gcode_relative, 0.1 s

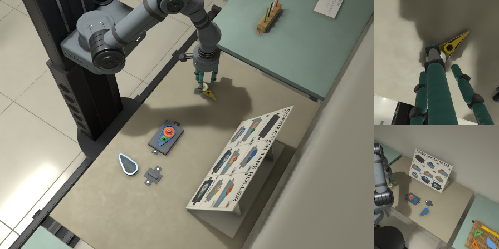R 426 169 37, 0 0 -100, 96 -29 0, 57. Camera 826 -633 1308, -24 41 -88, 84 54 3

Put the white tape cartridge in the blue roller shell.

G91 G1 X-0.4 Y0.4 Z-4.5 A0.0 B0.0 C0.0 S51.4
